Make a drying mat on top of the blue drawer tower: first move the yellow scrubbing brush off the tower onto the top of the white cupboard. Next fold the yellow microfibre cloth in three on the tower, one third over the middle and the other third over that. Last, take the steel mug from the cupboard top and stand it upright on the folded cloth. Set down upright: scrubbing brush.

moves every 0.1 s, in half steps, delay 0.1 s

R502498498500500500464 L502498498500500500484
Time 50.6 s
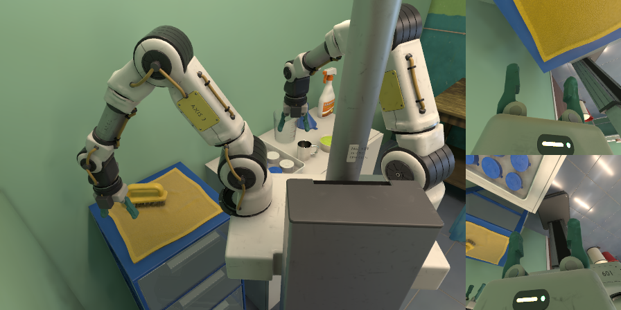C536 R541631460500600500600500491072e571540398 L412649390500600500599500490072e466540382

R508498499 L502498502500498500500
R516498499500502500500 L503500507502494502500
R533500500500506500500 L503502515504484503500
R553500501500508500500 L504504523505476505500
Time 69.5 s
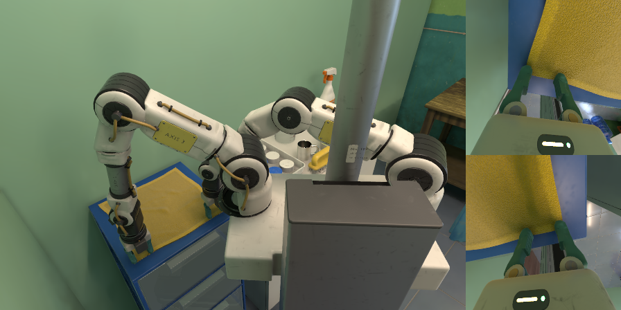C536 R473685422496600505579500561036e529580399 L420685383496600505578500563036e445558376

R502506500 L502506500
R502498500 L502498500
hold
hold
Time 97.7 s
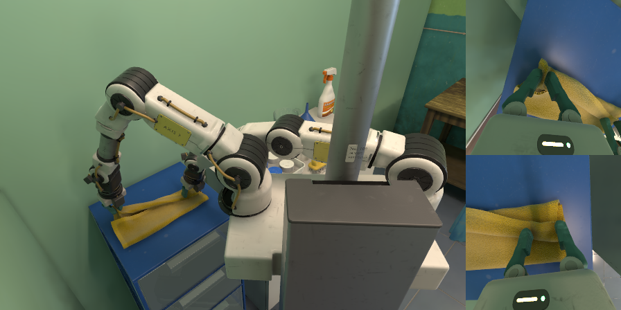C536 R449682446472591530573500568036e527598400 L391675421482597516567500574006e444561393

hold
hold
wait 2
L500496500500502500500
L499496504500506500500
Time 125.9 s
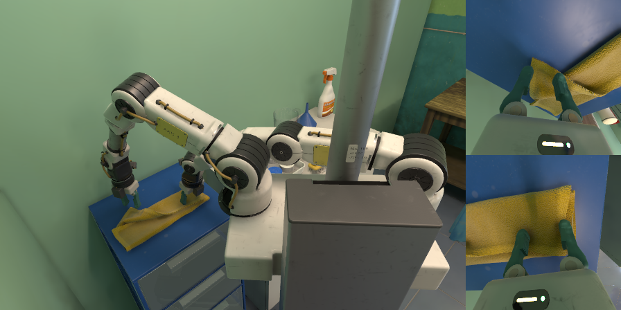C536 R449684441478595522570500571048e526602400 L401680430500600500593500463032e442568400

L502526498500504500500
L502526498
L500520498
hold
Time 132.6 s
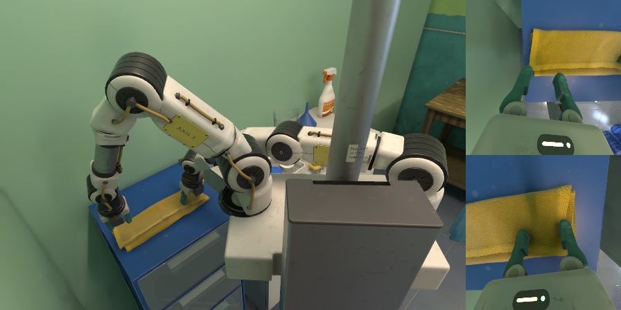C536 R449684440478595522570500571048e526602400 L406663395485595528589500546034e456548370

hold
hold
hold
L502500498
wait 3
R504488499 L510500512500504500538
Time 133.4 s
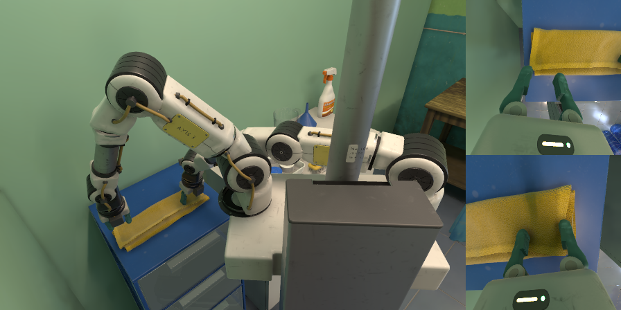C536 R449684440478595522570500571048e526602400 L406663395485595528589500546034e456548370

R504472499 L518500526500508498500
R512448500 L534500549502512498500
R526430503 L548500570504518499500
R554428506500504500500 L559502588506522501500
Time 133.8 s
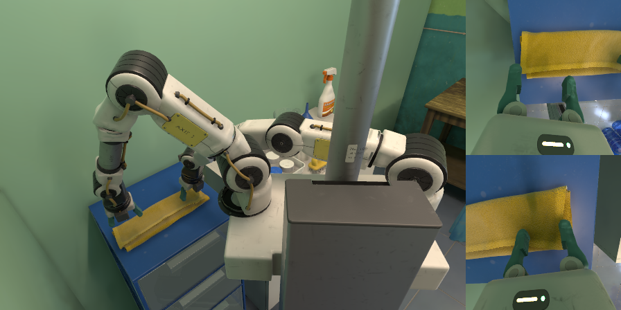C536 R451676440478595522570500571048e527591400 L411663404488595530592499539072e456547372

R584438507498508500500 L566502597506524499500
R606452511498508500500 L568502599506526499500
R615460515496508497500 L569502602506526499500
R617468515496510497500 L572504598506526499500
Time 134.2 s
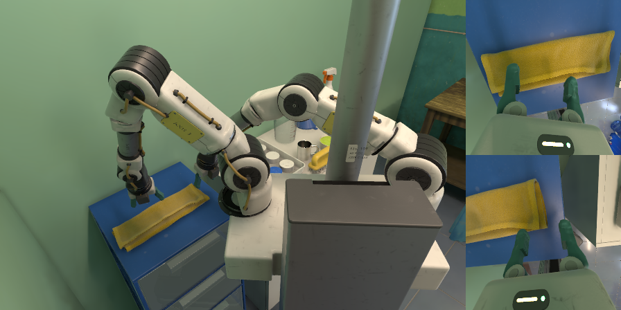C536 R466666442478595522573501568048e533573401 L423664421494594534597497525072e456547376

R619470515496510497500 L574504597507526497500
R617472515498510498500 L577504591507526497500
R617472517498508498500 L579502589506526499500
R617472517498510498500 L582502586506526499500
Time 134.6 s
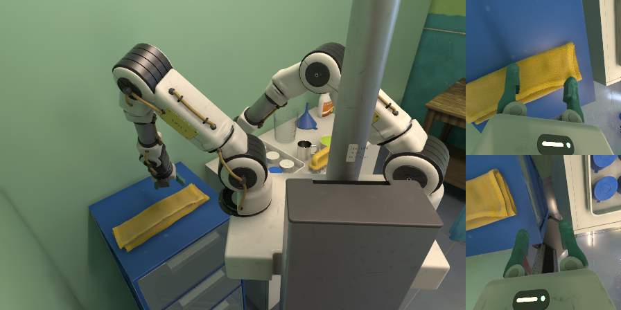C536 R489660445481596522578501563048e545558402 L437665440502592538600495507072e454549385

R617472517496510497500 L587502583506528499500
R619472515497510495500 L589504581506528499500
R619472515498508498500 L592502577506526499500
R619472515498508498500 L594502574507526497500
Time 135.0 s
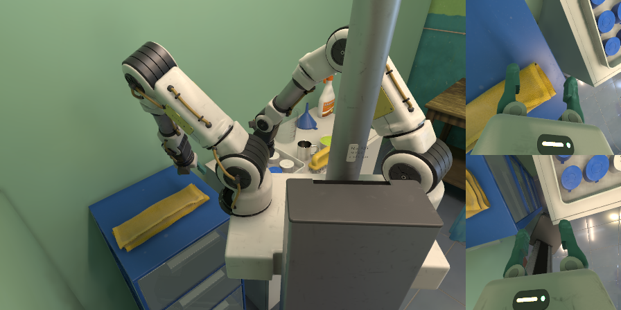C536 R515654449483596522582501558048e561546401 L456667459510591541599495486072e455551398

R619472515498510498500 L597502572507526497500
R617472515496510497500 L598502568509526497500
R617472515496510497500 L600502565508526499500
R618472513498508498500 L601502561506526499500
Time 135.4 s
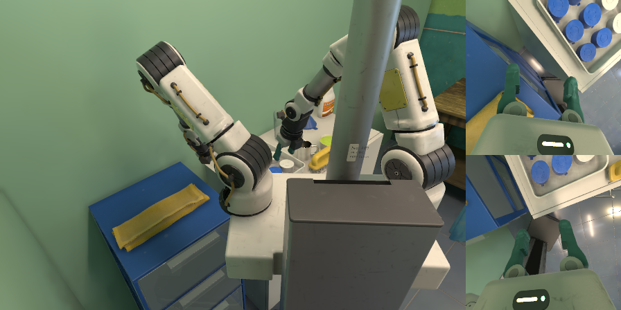C536 R538649453486597521585501552048e574540399 L476668473519589542595495468072e458555410

R620470511498508498500 L606502557506526499500
R620470509498508498500 L606502554506526499500
R620472509498510498500 L609502552506526499500
R619472507496510497500 L607502552507526497500
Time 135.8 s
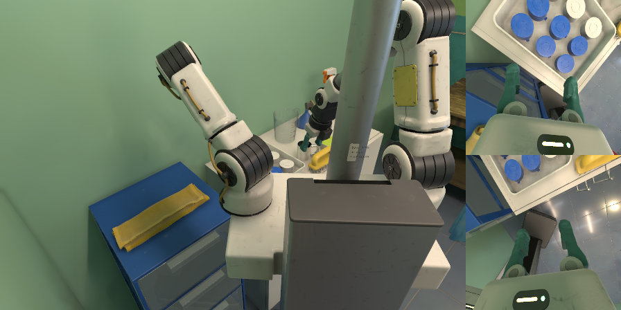C536 R561644455488597521588501547048e584536393 L497669484527587541587495451072e466558422

R617472507496510497500 L607502552507526497500
R619470503498510498500 L607502552507526497500
R620472501498508498500 L607502552506526499500
R620472499498508498500 L607502552508524499500
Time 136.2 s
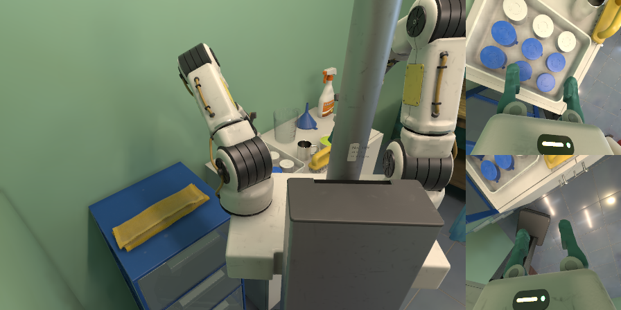C536 R583638456490597521591500542048e589534387 L518670495536585538577496437072e477563432

R618472497498508500500 L607502552508524499500
R611474495498510500500 L607504552506524499500e575536538
R599476493498508498500 L605506551506524499500e577542534
R574482493498506498500 L604512555507522497500e578554532
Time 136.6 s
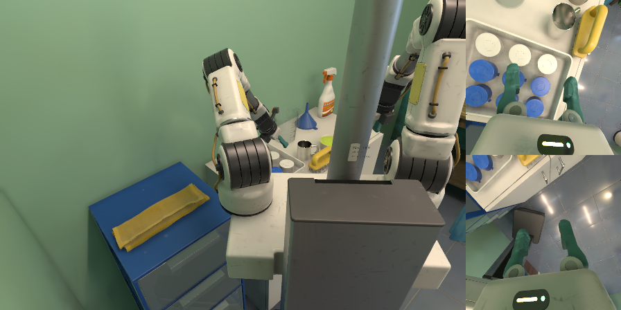C536 R605633455491598520593501536048e593534385 L540671505543583535565498424072e492570440

R548488494 L596522556506518499500
L584532554504514499500
R507496497 L570536549
L546532537502502498500
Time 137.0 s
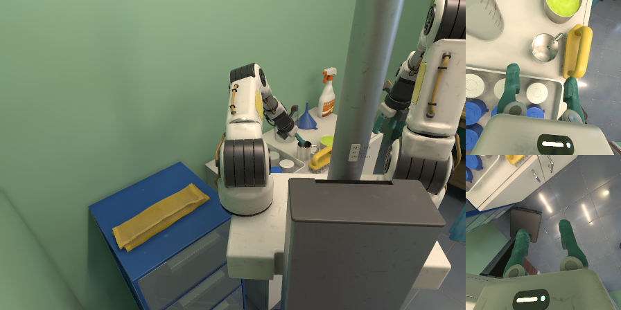C536 R611632455492598520594501535048e594534385 L558677516547582532557499418072e507584444

R498498498 L526522523
L508510510502500500500
hold
hold
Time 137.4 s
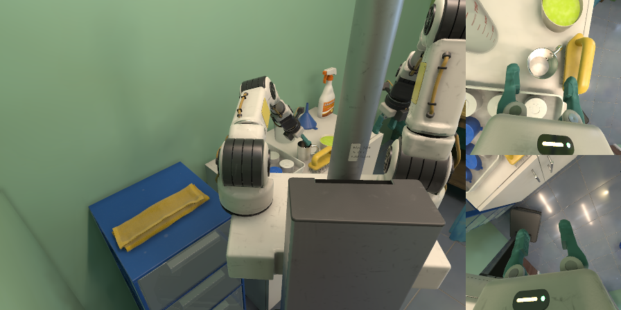C536 R611632455492598520594500535048e594534385 L562680519547582532557500418072e511590445

L496498499
hold
L496498499
R494498497 L494498499
L494498499
hold
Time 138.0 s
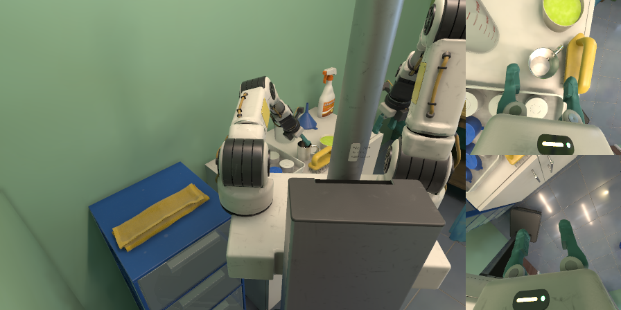C536 R611632455492598520594500535048e593534385 L561680519547582533557500418072e510590445

hold
hold
L502504500
L508512503
L517526509
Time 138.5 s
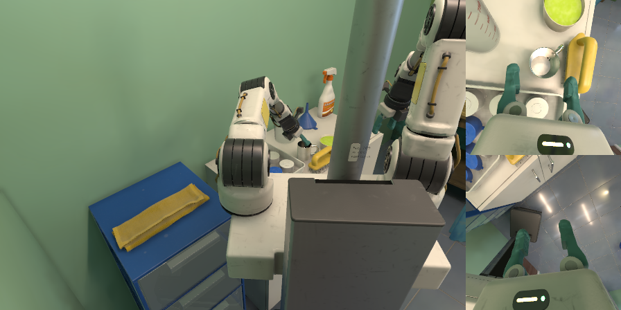C536 R611632455492598520594500535048e593534385 L562681519547582532557500418072e511592445

L524534512
L524536512
L521532510
L515524509
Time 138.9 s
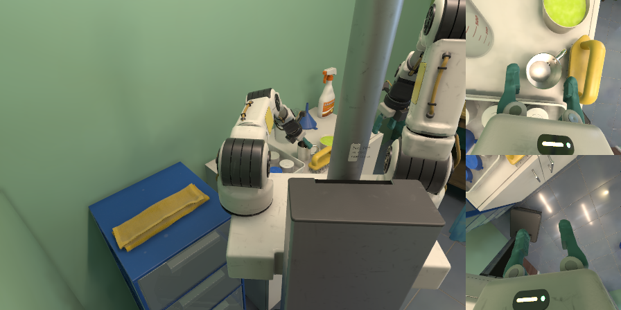C536 R611632455492598520594500535048e593534385 L565687522547582532557500418072e515601445

R498498498 L509516506
L504508503
hold
hold
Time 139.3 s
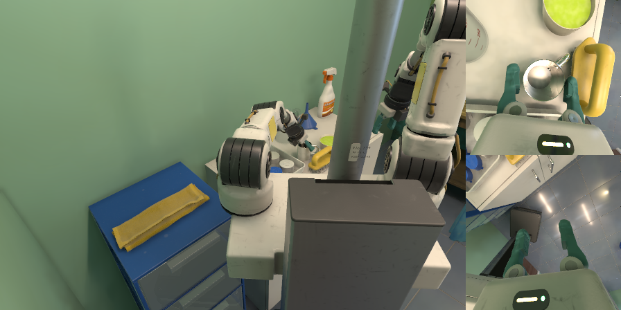C536 R611632455492598520594500535048e593534385 L568691523547582532557500418072e518609443

hold
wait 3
L499496496
hold
hold
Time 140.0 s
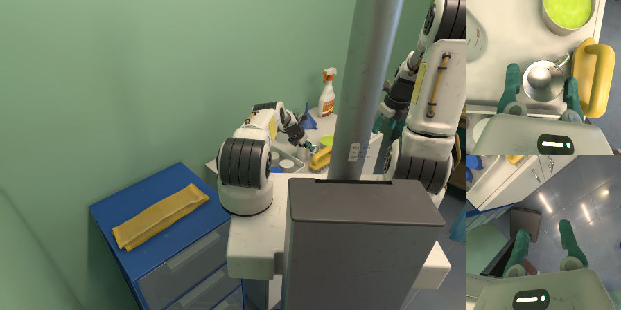C536 R611632455492598520594500535048e593534385 L568691523547582532557500418072e518609444

hold
L498498498500500500460
L498498498500500500460
L499498496500500500460
hold
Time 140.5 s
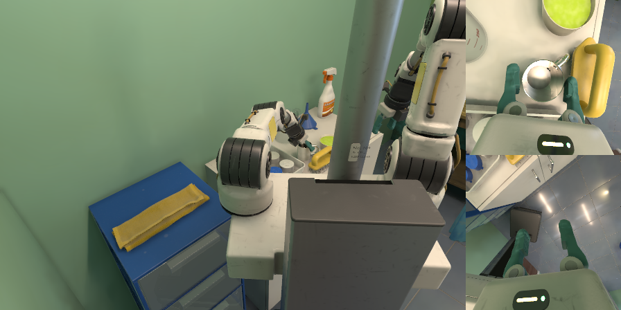C536 R611632455492598520594500535048e593534385 L568691523547582532557500418071e518609443

L498496498500500500460
L498496498500500500490
L498498498500500500490
L498498498500500500490
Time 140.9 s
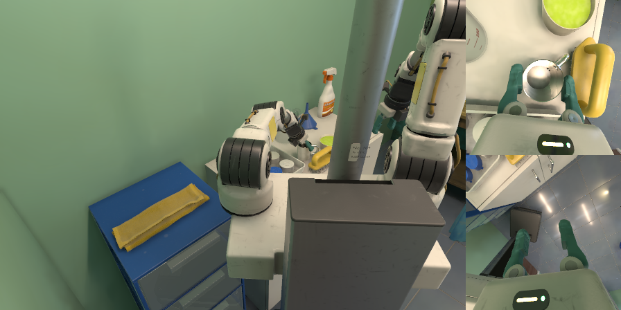C536 R611632455492598520594500535048e593534385 L568691523547582532557500418062e518609443

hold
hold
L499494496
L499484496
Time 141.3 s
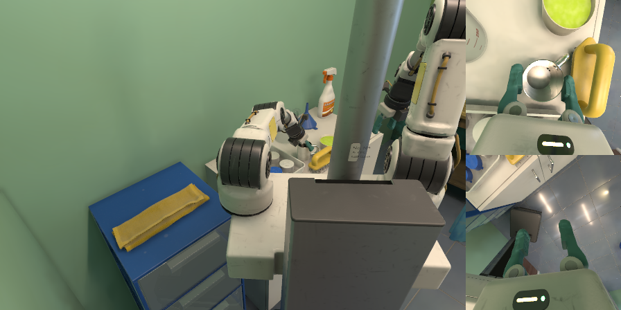C536 R611632455492598520594500535048e593534385 L568691523547582532557500418062e518609443

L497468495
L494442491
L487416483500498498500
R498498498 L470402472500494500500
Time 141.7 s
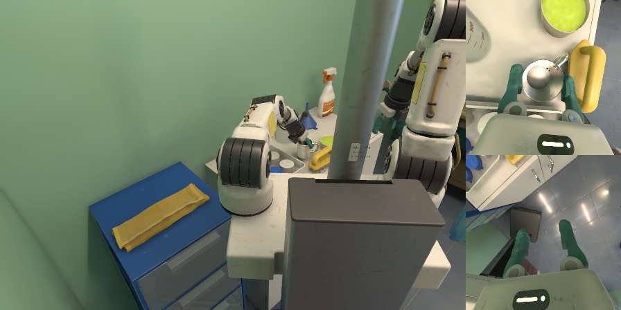C536 R611632455492598520594500535048e593534385 L568684522547582533557500418062e515596445

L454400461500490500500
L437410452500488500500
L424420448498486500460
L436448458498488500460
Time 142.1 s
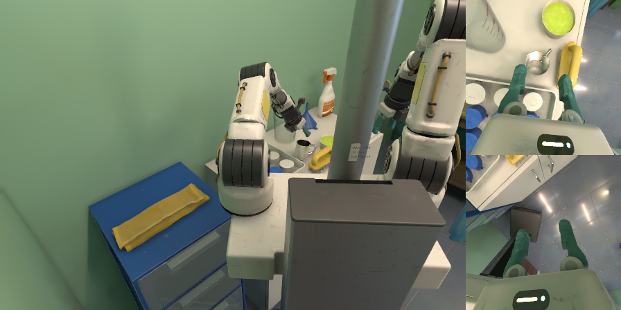C536 R611632455492598520594501535048e593534385 L558665515545582537563501422052e505571440

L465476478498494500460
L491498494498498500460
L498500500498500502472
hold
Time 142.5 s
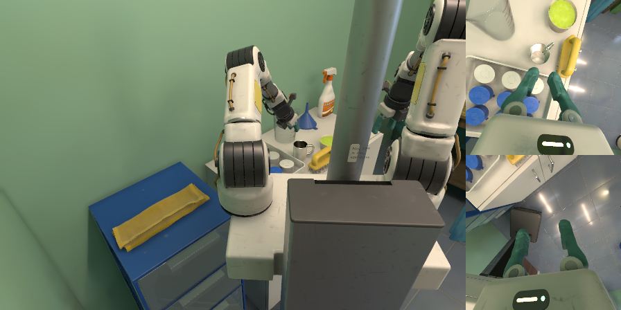C536 R611632455492598520594500535048e594534385 L552661511543582538566500425012e503567438

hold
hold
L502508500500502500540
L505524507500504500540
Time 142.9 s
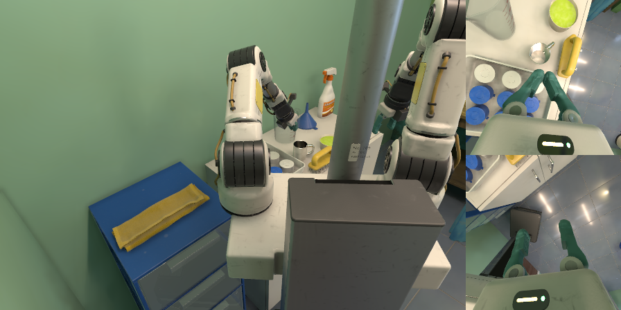C536 R611632455492598520594500535048e593534385 L552661511543582538566500425000e503567438

L513548517500506500540
L518568524500508498540
L523582531502510498540
L525584531502510498540
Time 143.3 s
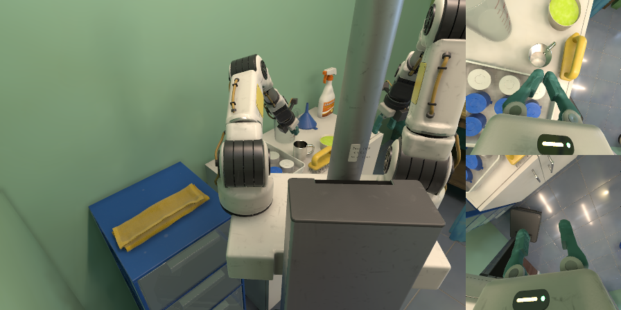C536 R611632455492598520594500535048e593534385 L555671515545582535562500422019e505581444

L526572527502506500540
L523556518
L520542516502500500500
L518534513
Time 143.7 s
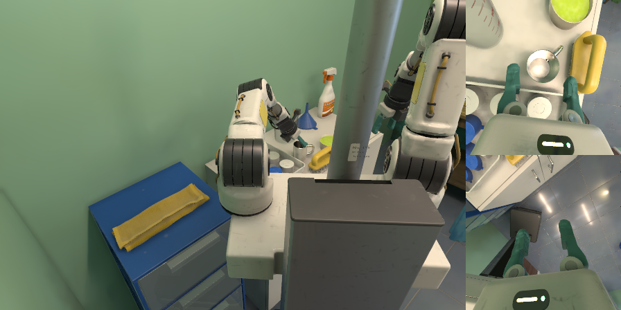C536 R611632455492598520594500535048e593534385 L560685520546582534559500419072e510596446

L516528511
L513522508
hold
L502502500
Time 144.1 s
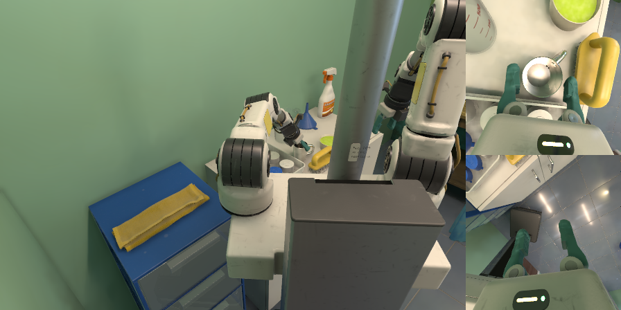C536 R611632455492598520594500535048e593534385 L563691523546582534559500419072e514605445

L498498498
hold
L498498498
L500498500
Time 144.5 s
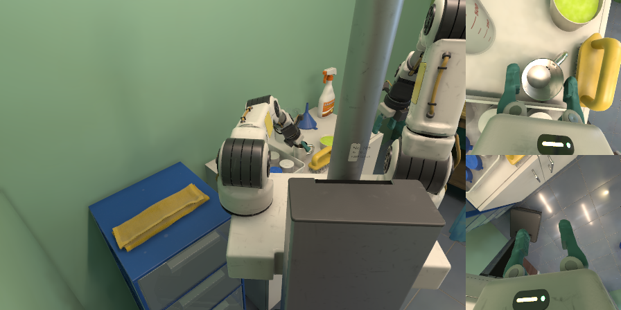C536 R611632455492598520594500535048e593534385 L563691523546582534559500419072e514605445

L502498502
L504498503
hold
L498498498
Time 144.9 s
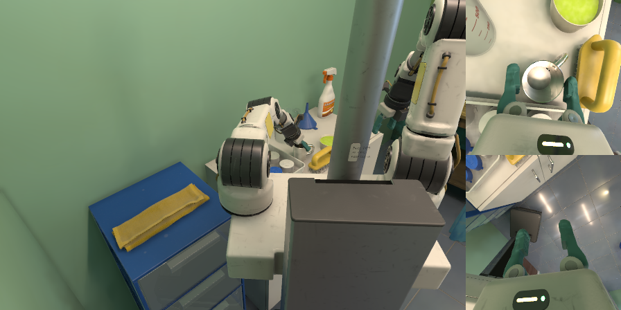C536 R611632455492598520594500535048e593534385 L564691524546582534559500419072e515606445

hold
hold
L498498498500500500460
L498498498500500500460
L498498498500500500460
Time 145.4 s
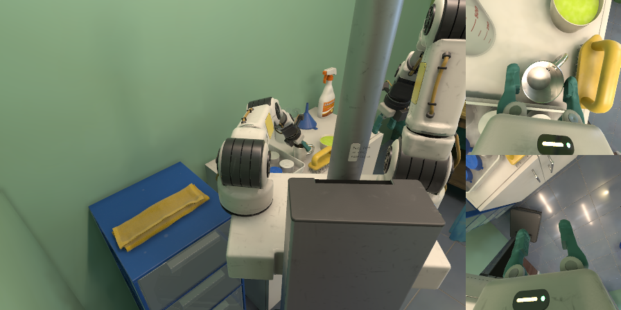C536 R611632455492598520594500535048e593534385 L564691524546582534559500419072e515606445

hold
L498498498500500500460
L498498498500500500490
L498498498500500500490
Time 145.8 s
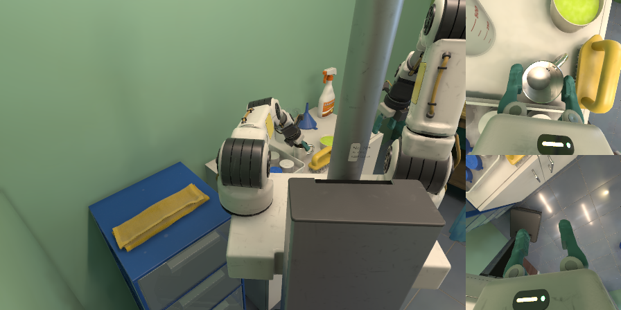C536 R611632455492598520594500535048e593534385 L564691524546582534559500419062e515606445

L498498498500500500490
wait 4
L499496496
L499492496
L499486496
L497470495
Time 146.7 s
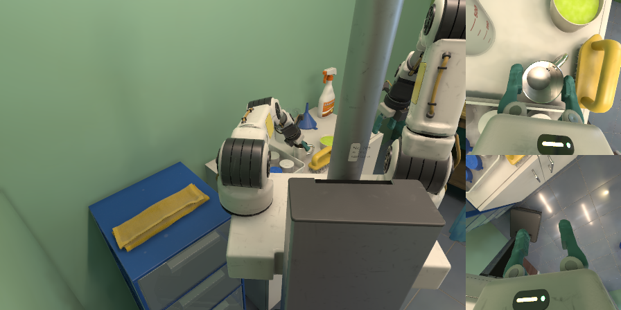C536 R611632455492598520594500535048e593534385 L564691524546582534559500419062e514605445

L495458493
L497464495
hold
hold
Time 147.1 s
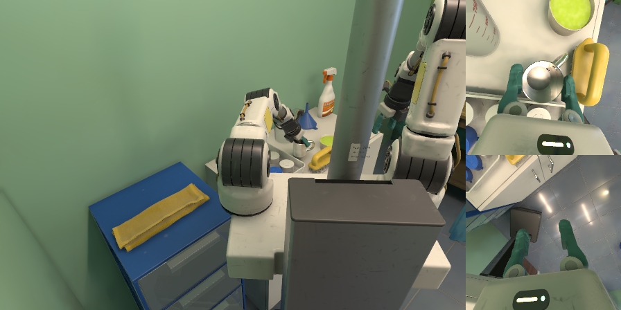C536 R611632455492598520594500535048e593534385 L563685523546582534559500420062e513599445

L498498498
hold
hold
L497486495
L495472493
